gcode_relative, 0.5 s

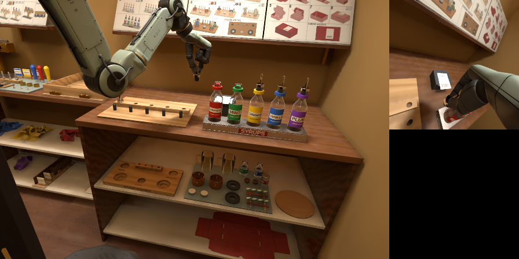R 633 31 246, 5 -1 -100, 97 -23 5, 0, tips 19 46 148, 22 68 150, 8 54 75, -13 52 67. Base. Camera -76 -617 439, 66 60 -45, 69 -72 4

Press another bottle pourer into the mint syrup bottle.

G91 G1 X40.8 Y-104.7 Z33.5 A0.2 B0.2 C0.7 S0.0
